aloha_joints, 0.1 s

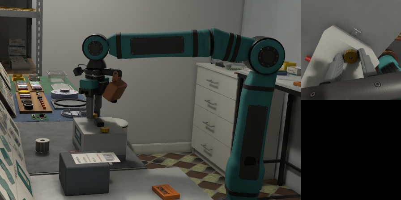R joints 9 -9 104 0 85 -150, 557 -78 103, 0 0 -100, -63 -78 0, 33. Base. Camera 708 1407 465, -22 -95 -20, -98 21 6
[0.155, -0.160, 1.820, 0.000, 1.479, -2.619, 0.30, 0.000, 0.000, 0.000]

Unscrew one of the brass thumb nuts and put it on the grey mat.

[0.155, -0.160, 1.820, 0.000, 1.480, -1.990, 0.35, 0.000, 0.000, 0.000]
